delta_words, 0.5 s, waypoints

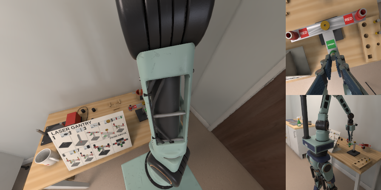R 46 558 416, -4 99 12, 93 0 36, 12. Base. Camera 784, 0 71 70, 100 0 0

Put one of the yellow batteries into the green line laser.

R down 12 tipaway 0 close 12 B500500500
